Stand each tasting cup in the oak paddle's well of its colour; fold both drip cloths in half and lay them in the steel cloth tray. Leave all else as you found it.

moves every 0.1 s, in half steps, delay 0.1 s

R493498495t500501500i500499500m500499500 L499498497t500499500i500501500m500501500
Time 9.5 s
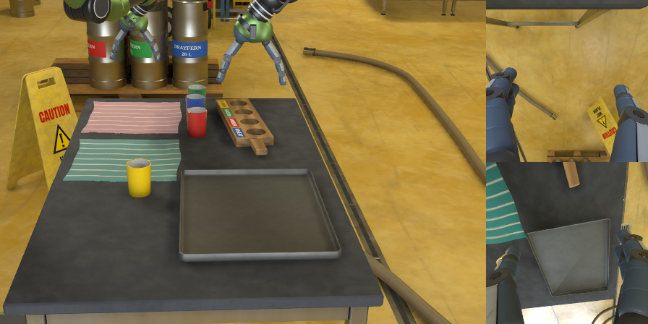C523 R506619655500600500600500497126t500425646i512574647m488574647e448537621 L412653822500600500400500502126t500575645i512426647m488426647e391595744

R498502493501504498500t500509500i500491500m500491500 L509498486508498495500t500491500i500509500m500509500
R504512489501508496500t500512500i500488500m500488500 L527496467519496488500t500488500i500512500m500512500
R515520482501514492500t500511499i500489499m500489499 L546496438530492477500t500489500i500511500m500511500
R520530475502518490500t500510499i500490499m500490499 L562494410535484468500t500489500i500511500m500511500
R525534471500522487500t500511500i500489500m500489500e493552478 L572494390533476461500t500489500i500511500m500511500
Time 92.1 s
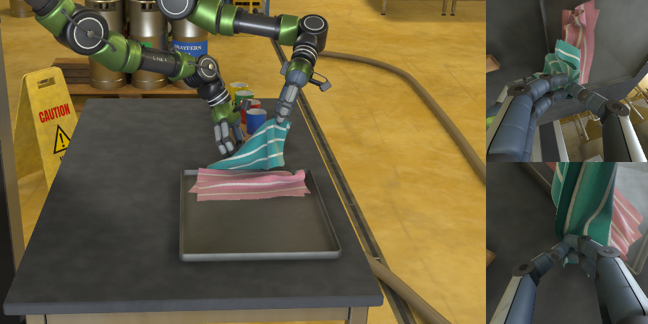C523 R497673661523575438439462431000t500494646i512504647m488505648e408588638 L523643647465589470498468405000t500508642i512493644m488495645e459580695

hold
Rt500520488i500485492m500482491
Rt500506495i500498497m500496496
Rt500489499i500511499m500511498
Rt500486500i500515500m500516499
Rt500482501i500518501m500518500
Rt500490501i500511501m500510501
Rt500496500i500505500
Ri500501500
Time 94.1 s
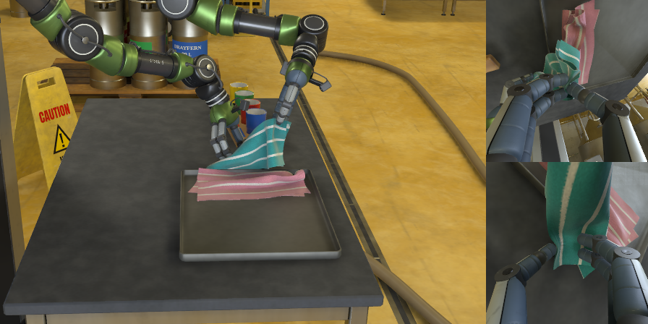C523 R496673659522575438439461431028t500477645i512522646m488522647e406592636 L523643647465589470498468405000t500508642i512493644m488495645e459580695

hold
R495498496
hold
hold
hold
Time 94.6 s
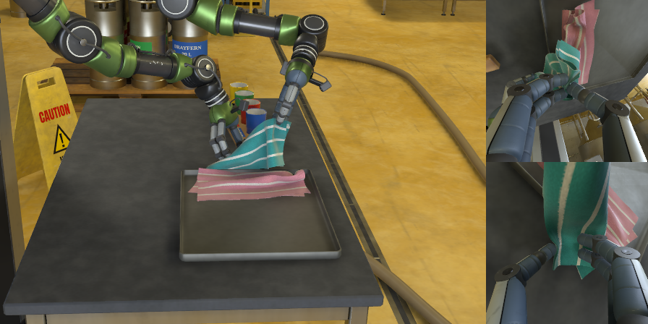C523 R495673658522575438439461431028t500477645i512522646m488522647e405592635 L523643647465589470498468405000t500508642i512493644m488495645e459580695

R496498494t500504500i500496500m500496500
R495498490t500505500m500495500
R492498487i500495500m500495500
R492498487t500505500i500495500m500495500
R492498487t500505500i500496500m500495500
R494498487t500505500i500495500m500495500
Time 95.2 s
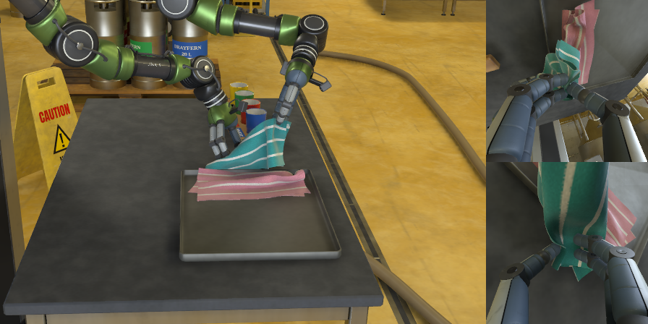C523 R494673656522575438439461431014t500484645i512516646m488515647e403595633 L523643647465589470498468405000t500508642i512493644m488495645e459580695

Rt500505500i500495500m500495500
R496498494t500505500i500495500m500495500
Rt500505500i500495500m500495500
Rt500505500i500495500m500495500
Rt500505500i500495500m500494500
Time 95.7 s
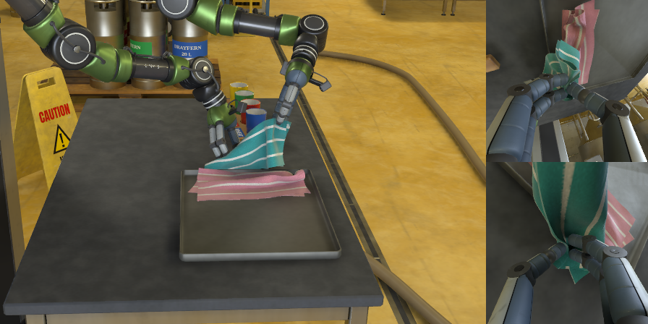C523 R494673655522575438439461431000t500491646i512508647m488508647e402595632 L523643647465589470498468405000t500508642i512493644m488495645e459580695

Rt500505500i500495500m500494500
Rt500504499i500494499m500493499
Rt500502499i500493499
Rt500505498i500497499m500495498
Rt500514494i500491496m500489495
Rt500522489i500485492m500483491
Rt500526485i500480490m500479489
Ri500481490
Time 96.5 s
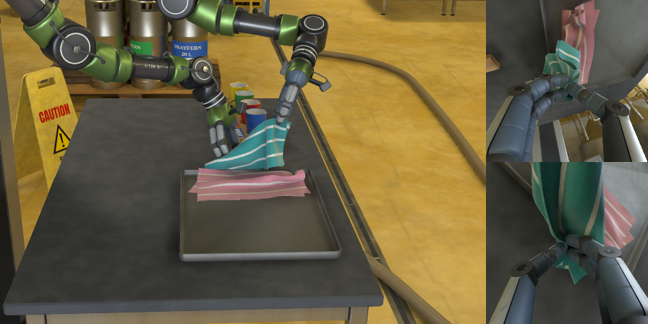C523 R494673655522575438439461431000t500491647i512506647m488506648e402595632 L523643647465589470498468405000t500508642i512493644m488495645e459580695

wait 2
R494482498502498501500 L505496498501498498500
R492468497503496503500 L514492497502496494500
R489450496510490508500 L527488497505492491500
R487440495514484514500 L533486502508490490500
R485436495518478519500 L537484509509488488500
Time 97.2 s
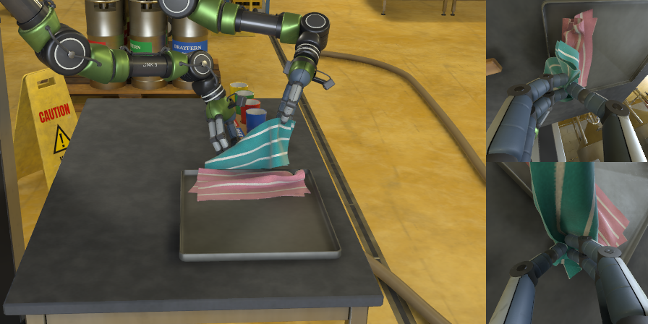C523 R493666655522579443444462427000t500491647i512506647m488506648e398599629 L527642647470591471500470405000t500508642i512493644m488495645e460578694

R485438495522474523500 L535484515509488488500
R485442495523472523500 L530486522509488488500
R486444493525470524500 L525488524509488488500
R486446491525470524500 L520488526509488488500
R488448487525470524500 L513486528509488488500
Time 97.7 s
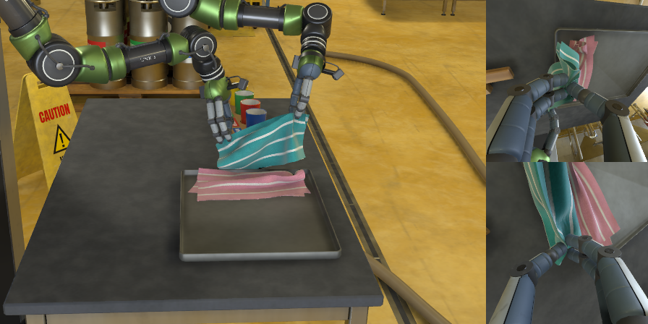C523 R490654654517591461466469411000t500491647i512506647m488506648e396602622 L535639652480595475507476403000t500508642i512493644m488495645e460579696

R487448483525472524500 L507488528509488488500
R488446481525472524500 L501488528509486486500
R489442472523472523500 L496488522511486487500
R490442464522474523500 L491486514511486487500
R494446453515482516500 L490486498511486487500
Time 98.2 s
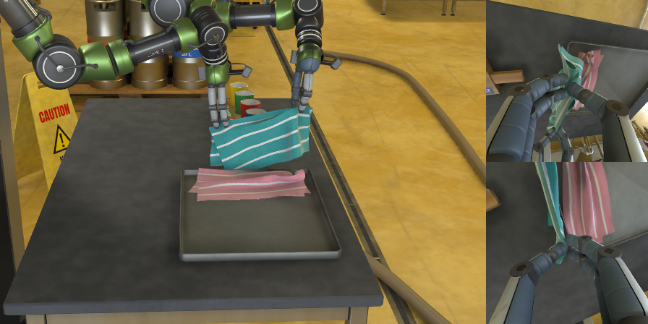C523 R488643650507598481490482402000t500491647i512506647m488506648e401601617 L536637657491598480514482403000t500508642i512493644m488494645e453587698

R496454445509490510500 L490488481509486486500
R499464438504496506500 L494490464509488488500
R502472435 L499492449509488488500
R508480431 L507494439506490489500
R512488432 L510496431505492491500
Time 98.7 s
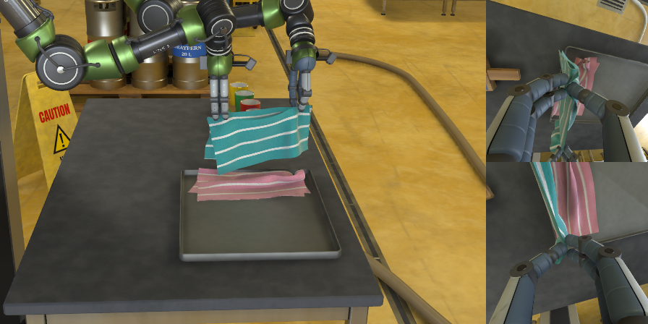C523 R488636638503599486496486401000t500491646i512506647m488506648e404600611 L536636650501599486522486403000t500508642i512493644m488495645e447591694

R514494431 L514496431
R516498431 L514496431
R515498435 L514498437
R513500445 L513498445
R507500464 L509498465
